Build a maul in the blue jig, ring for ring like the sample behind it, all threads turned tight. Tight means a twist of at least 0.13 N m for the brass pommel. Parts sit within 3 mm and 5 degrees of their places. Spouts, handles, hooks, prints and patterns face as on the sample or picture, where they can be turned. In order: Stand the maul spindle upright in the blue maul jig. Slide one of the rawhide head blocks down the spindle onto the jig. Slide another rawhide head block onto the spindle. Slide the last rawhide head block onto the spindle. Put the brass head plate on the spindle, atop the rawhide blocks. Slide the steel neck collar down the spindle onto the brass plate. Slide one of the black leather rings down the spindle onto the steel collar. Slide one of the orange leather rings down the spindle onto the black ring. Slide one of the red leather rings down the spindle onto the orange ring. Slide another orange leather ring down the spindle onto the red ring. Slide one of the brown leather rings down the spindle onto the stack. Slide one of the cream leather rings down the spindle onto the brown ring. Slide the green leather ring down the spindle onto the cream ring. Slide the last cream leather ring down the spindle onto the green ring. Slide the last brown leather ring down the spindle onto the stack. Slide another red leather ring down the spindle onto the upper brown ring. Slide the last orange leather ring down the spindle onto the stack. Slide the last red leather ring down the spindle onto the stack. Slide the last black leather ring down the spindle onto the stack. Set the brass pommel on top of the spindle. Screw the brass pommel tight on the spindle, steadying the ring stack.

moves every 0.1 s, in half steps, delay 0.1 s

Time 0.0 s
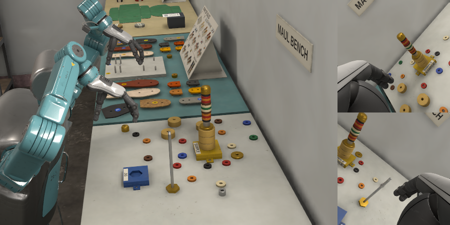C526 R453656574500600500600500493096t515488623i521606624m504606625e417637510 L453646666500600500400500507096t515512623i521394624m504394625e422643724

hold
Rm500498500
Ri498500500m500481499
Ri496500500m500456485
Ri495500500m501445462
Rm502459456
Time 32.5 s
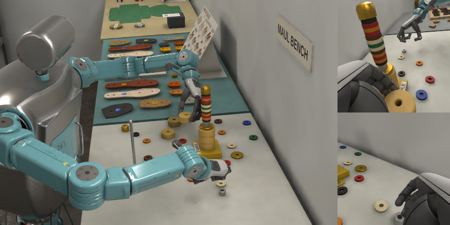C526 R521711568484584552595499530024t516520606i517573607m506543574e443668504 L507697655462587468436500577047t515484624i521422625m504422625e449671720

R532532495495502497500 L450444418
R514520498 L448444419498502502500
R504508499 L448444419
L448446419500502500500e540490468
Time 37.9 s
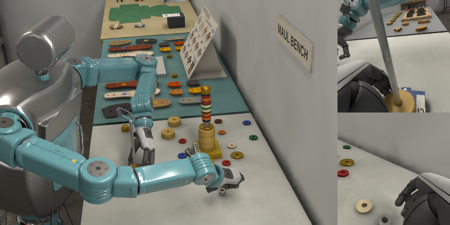C526 R531717565487587548596498528024t516520606i517573607m506543574e446671512 L462714596460587470440500580048t515485624i521422625m504422625e468666703

Lt500501500i500499500m500499500
L502498502t500501500i500499500m500498500
L518498512t500502500i500498500m500498500
L534498525t500502500i500497500m500497500
L546498540t500508500i500492500m500492500
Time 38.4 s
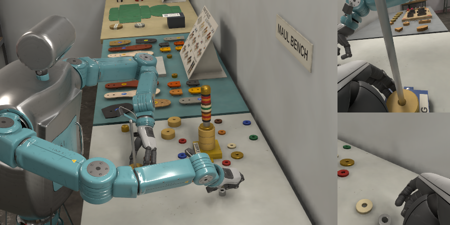C526 R531717565487586549596498528024t516520606i517573607m506543574e446671512 L465714597460587470440500580053t515487624i522419626m504420625e468665703

L550498549
L546494568
L539492585
L534492596500502500500
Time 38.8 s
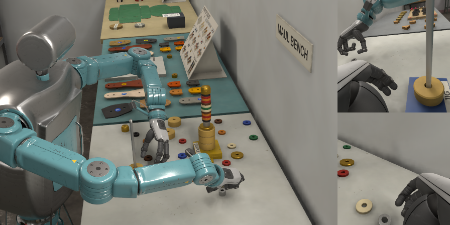C526 R531718565487586549596498528024t516520606i517573607m506543574e446671512 L475713610460587470440500580067t514494624i522412626m504412625e462662712

L530492599
L531492601
L531492601500502500500
L531492601
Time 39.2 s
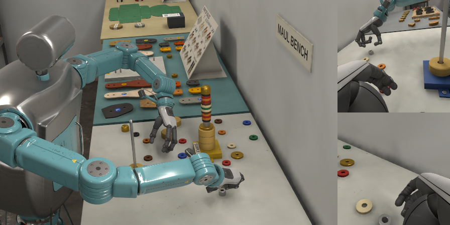C526 R531717565487586549596498528024t516520606i517573607m506543574e446671512 L481711631460587470440500580068t514495624i522412626m504412625e448659723

L530492599500504500500
L532492598
L530492599
L528498593
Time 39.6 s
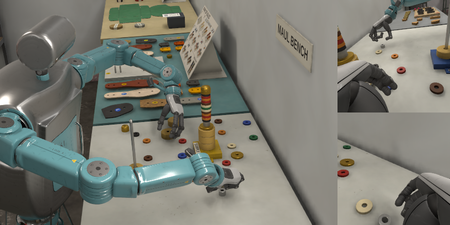C526 R531717565487586549596498528024t516520606i517573607m506543574e446671512 L488709653459586470442501581068t514495624i522412626m504412625e439657728

L524504581502502500500
L514514559
L507520537
L503516518
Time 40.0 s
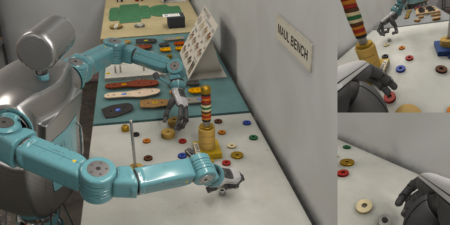C526 R531718566487587548596498528024t516520606i517573607m506543574e446671512 L492711668459587471442500582068t514495624i522412626m504412625e436656730

hold
hold
hold
L493516495t501494500i500503500m500505500
L486532490
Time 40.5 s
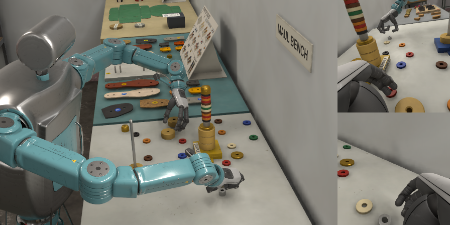C526 R531717565487587548596498528024t516520606i517573607m506543574e446671512 L492712669459587471442500582068t514495624i522412626m504412625e436656730

L484538490i500503500m500505500
L484534490t500495500i500504500m500505500
L491520493t500496500m500505500
Lt500496500i500504500m500505500
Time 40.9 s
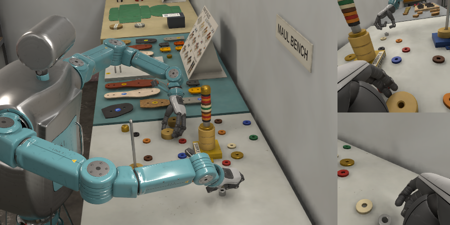C526 R531717566487587548596498528024t516520606i517573607m506543574e446671512 L489719667459587471442500582057t515489624i522416626m504418625e436657730

Lt500496500i500504500m500505500
Lt500496500i500505500m500505500
Lt500501500i500505500m500500499
Lt500498500i500502500m500501500
Lt500490499i499505499m500503499
L500498500t501483497i499508498m500505499
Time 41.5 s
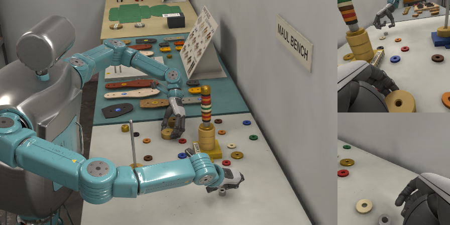C526 R531717566487587548596498528024t516520606i517573607m506543574e446671512 L489720667459587471442500582050t515486625i522422626m504421625e435657730

L499482494t501482497i499510498m500506499
L496460484t501482497i500512498m500507499
L493442467
L488434447
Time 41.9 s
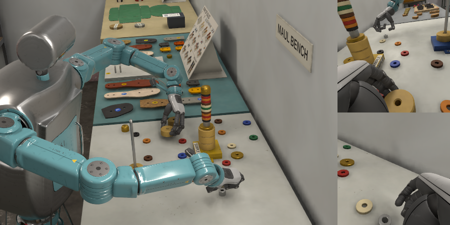C526 R531717566487587548596498528024t516520606i517573607m506543574e446671512 L489714665459587471442500582047t515484624i521422625m504422625e435656730

L486430427
L482428418
L482428414e533488487
L482430414
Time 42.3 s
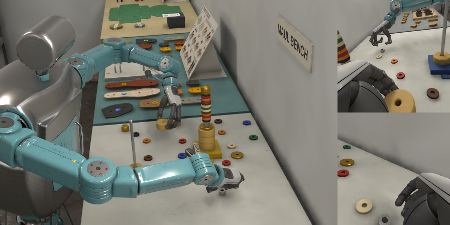C526 R531717565487587548596498528024t516520606i517573607m506543574e446671512 L485699649459587472442500582047t515484624i521422625m504422625e437655730

L481428412
L479430412498500502500
L482428414
L482428414
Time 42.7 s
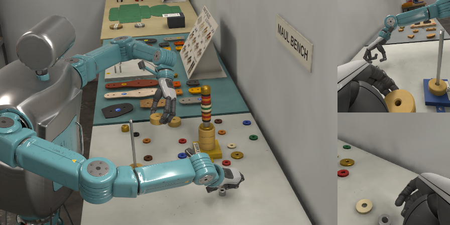C526 R531717566487587548596499528024t516520606i517573607m506543574e446671513 L481684630459587472443500582047t515484624i521422625m504422625e446652725

L480430414
L478432414
L477438423e549462448
L476448433
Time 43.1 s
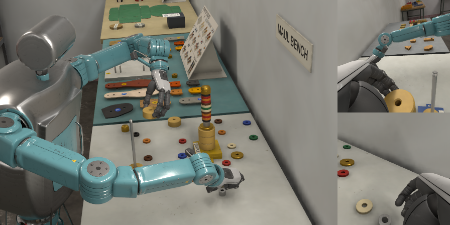C526 R531717566487587548596499528024t516520606i517573607m506543574e446671513 L477669612459587472443500582047t515484624i521422625m504422625e460648714

L474462449
L476474463
L485486480
hold
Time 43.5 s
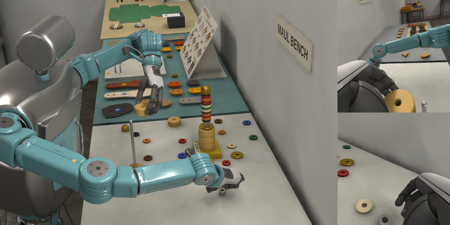C526 R531717566487587548596499528024t516520606i517573607m506543574e446671513 L472662602459587472443500582047t515484624i521422625m504422625e466641706

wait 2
L500500500
L498500498
L486500490
L473502482
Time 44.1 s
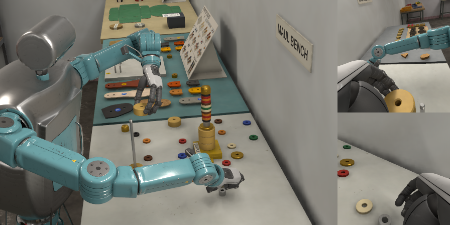C526 R531717566487587548596498528024t516520606i517573607m506543574e446671513 L471662602459586471442500582047t515484624i521422625m504422625e467641705

L464502477
L464502477
L473500482
L482500488
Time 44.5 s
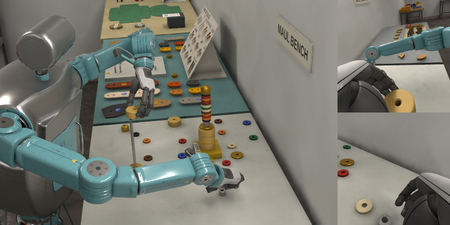C526 R531717565487587548596498528024t516520606i517573607m506543574e446671513 L466662598459586471442500582047t515484624i521422625m504422625e468639702

L491506495
L498512498
L500518500
L500524502
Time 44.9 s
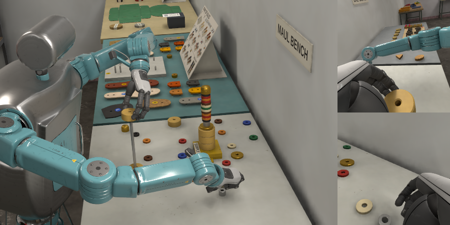C526 R531717566487587548596498528024t516520606i517573607m506543574e446671513 L462663596459586471442500582047t515484624i521422625m504422625e469639701

L500542502e497510507
L500564500
L500582500
L500592500
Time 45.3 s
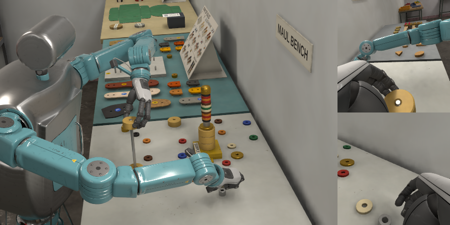C526 R531717566487587548596498528024t516520606i517573607m506543574e446671513 L462672596459586471443500582047t515484624i521422625m504422625e469642702

L500594500
L500594500
L500596500
L500592500e500542498
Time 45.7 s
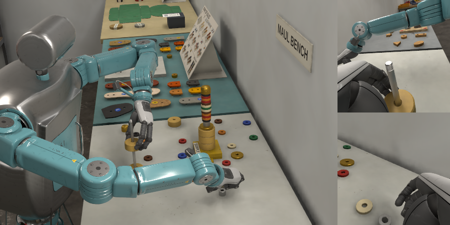C526 R531717566487587548596498528024t516520606i517573607m506543574e446671513 L462692596458586471443500582047t515484624i521422625m504422625e469652703

L500570500
L500544500
L500520500
hold
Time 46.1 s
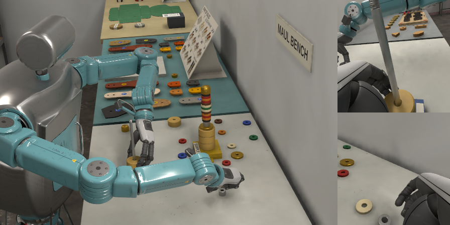C526 R531717565487587548596498528024t516520606i517573607m506543574e446671513 L462708596459586471443500582047t515484624i521422625m504422625e469660702

hold
Lt500487498i499509499m500505499
L500498500t500496500i500503500m500502500
Lt500501500i500499500m500499500
L502500502t500501500i500499500
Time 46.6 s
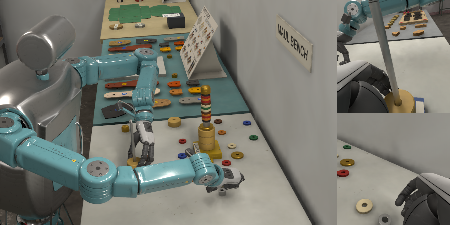C526 R531718566487587548596498528024t516520606i517573607m506543574e446671513 L462708596459586471442500582048t515485624i521421625m504422625e469660702

L518498514t500501500i500498500m500498500
L536498527t500502500i500498500m500497500
L550498539t500506500i500494500m500494500
L552498549t500508500i500492500m500492500
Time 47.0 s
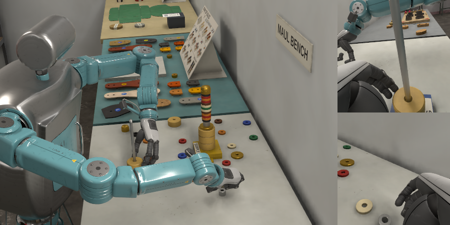C526 R531717566487587548596498528024t516520606i517573607m506543574e446671513 L467708600459586471443500582053t515487624i522419625m504419625e468659705

L546498570i500494500
L539498591
L533500602
L531500605
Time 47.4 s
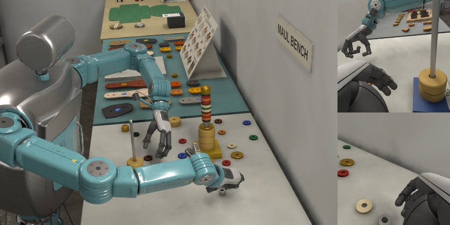C526 R531717566487586549596498528024t516520606i517573607m506543574e446671513 L477707616459586471442500582067t515494624i522412625m504412625e459658715

L531500603
L531500603
L529500605
L529500605
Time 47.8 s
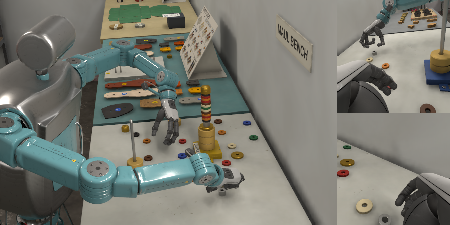C526 R531717566487586549596498528024t516520606i517573607m506543574e446671513 L483707635459586471442500582067t515494624i522412625m504412625e445657725

L531500603
L531502603
L531502603
L531500605
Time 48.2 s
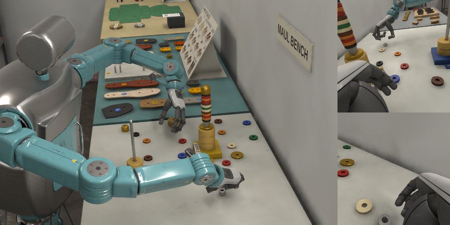C526 R531717565487586549596498528024t516520606i517573607m506543574e446671513 L490707661459586471442500582067t515494624i522412625m504412625e437655730

L531500605
L529502603
L528506595
L522512584
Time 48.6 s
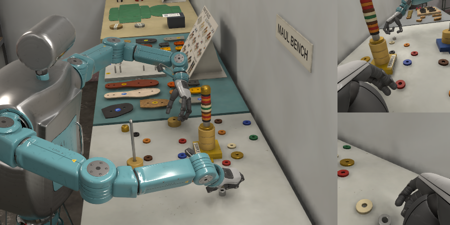C526 R531717566487587548596498528024t516520606i517573607m506543574e446671513 L496708683459586471442500582067t515494624i522412625m504412625e435655730

L515520561
L507524537
L502518516
L499506504
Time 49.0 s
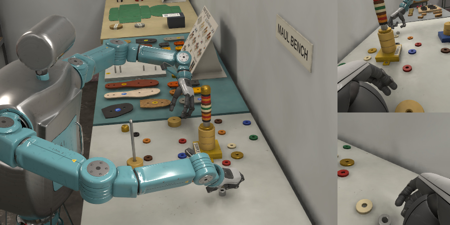C526 R531717565487587548596498528024t516520606i517573607m506543574e446671513 L499712694459586471442500582067t515494624i522412625m504412625e438657729

hold
L500500500
L500502500t500497500i500503500m500503500
L495516495t500494500i500505500m500505500
L487532492m500505500
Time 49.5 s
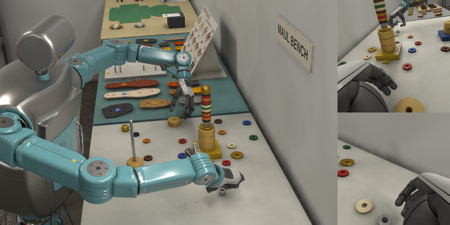C526 R531717565487587548596498528024t516520606i517573607m506543574e446671513 L499712695459586471442500582066t515494624i522412625m504413625e438657729

L484538490t500495500i500505500m500505500
L487534492502500498500t500496500i500505500m500505500
L491520493t500496500i500505500m500505500
L498506498500500500500t500496500i500505500m500505500
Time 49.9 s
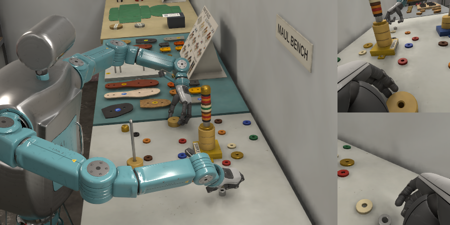C526 R531717566487587548596498528024t516520606i517573607m506543574e446671513 L496719693459587472443500582054t515488624i521419625m504419625e437658729

L500502500t500501500i499500500m500505500
Li499500500m500501500
Lt500493499i500504499m500501499
Lt501485498i500509499m500503499
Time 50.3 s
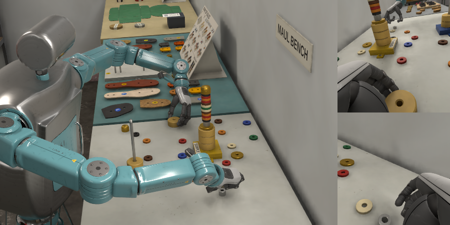C526 R531717565487587548596498528024t516520606i517573607m506543574e446671513 L496720692459587471443500582051t515488625i521421625m504423625e437658729

Lt501481497i500511498m500505499
L500498500t501483498
L497482494t501483497i499513498m500507499
L495462482
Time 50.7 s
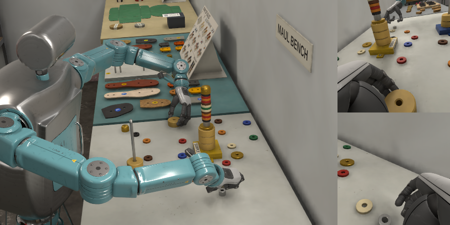C526 R531718565487587548596498528024t516520606i517573607m506543574e446671513 L496720692459587472443500582048t515485624i521422625m504423625e437658729

L492448461
L488444441
L483442422
L479444412
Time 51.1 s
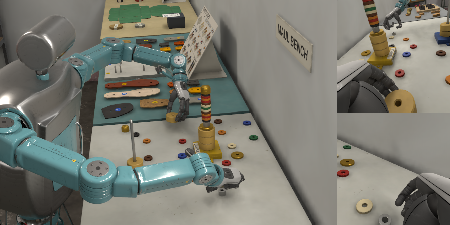C526 R531717566487587548596498528024t516520606i517573607m506543574e446671513 L494710685459587472443500582047t515485624i521423625m504424625e434655731

L478444406
L478446406
L478446406
L478446406
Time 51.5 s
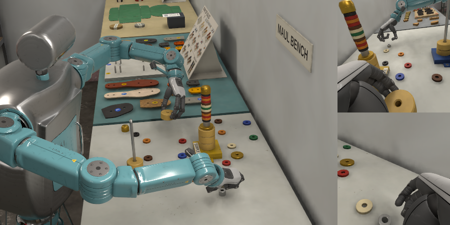C526 R531717566487587548596499528024t516520606i517573607m506543574e446671513 L489698665459587472443499582047t515485624i521423625m504424625e433654731

L478446406
L478446406
L478444406e547494477
L478446406e554488470
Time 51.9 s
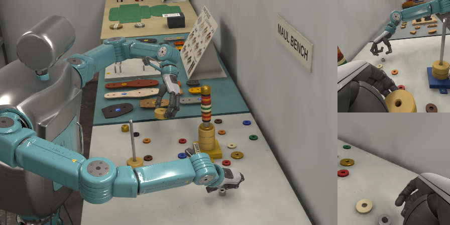C526 R531717566487587548596499528024t516520606i517573607m506543574e446671513 L485687645459587472443499582047t515485624i521423625m504424625e440654728

L478446406
L478446404
L476446406
L475448409
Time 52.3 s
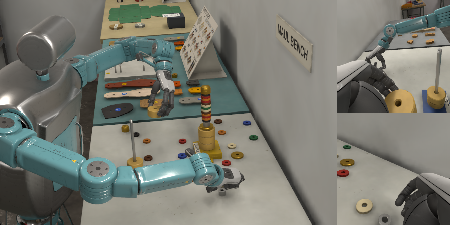C526 R531717565487587548596499528024t516520606i517573607m506543574e446671512 L480675625459587472443499582047t515485624i521423625m504424625e453651720

L474454417
L474460429
L474470447e529474462
L476478463
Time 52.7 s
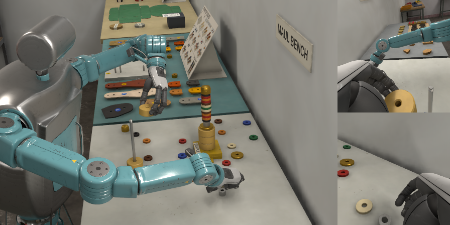C526 R531717565487587548596498528024t516520606i517573607m506543574e446671512 L475665607459587472443499582047t515485624i521423625m504424625e465647708

L485488480
hold
L500500500
hold
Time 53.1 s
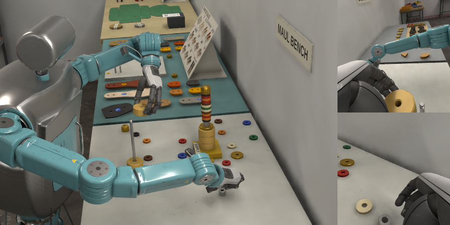C526 R531718566487587548596499528024t516520606i517573607m506543574e446671512 L471662602459587472443500582047t515485624i521423625m504424625e468644704

L498500498
L486500490
L473502482
L466502477
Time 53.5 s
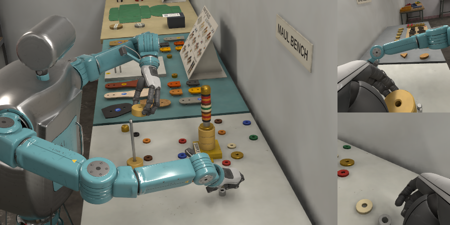C526 R531718566487587548596499528024t516520606i517573607m506543574e446671512 L470662601459587472443500582047t515485624i521423625m504424625e468643704

L466502477
L473500482
L482500488
L491506493
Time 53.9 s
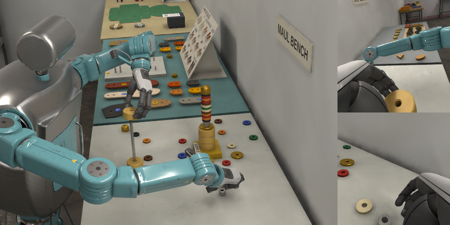C526 R531717565487587548596498528024t516520606i517573607m506543574e446671512 L464662596459587472443500582047t515485624i521423625m504424625e470642700

L498512498
L500518500
L500526502
L500548500
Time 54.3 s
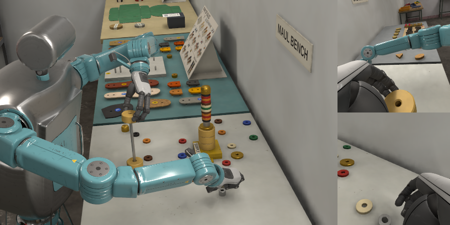C526 R531717566487587548596498528024t516520606i517573607m506543574e446671512 L462665595459587472443500582047t515485624i521423625m504424625e470643700

L502572500e497528508
L500592500
L500602500
L500608500
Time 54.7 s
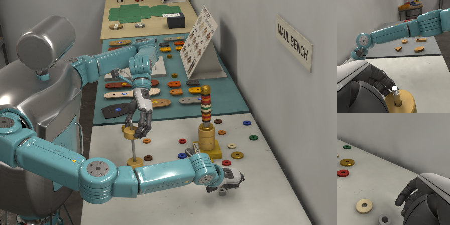C526 R531717565487587548596498528024t516520606i517573607m506543574e446671512 L462679595459587472443500582047t515485624i521423625m504424625e470649702

L500604500
L500580500
L500550500
L500522500
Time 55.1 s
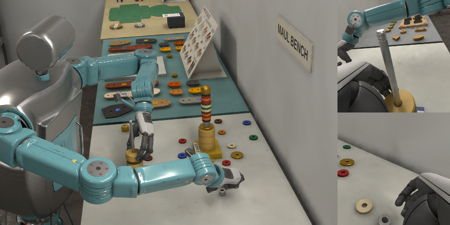C526 R531717566487587548596499528024t516520606i517573607m506543574e446671512 L462701595459587472443500582047t515485624i521423625m504424625e469660702

L500506500
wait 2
Lt500491499i500506499m501503499
Lt499500500i499500500m500501500
L500500500t500501500i500499500m500499500
L503500504t500501500i500498500m500498500
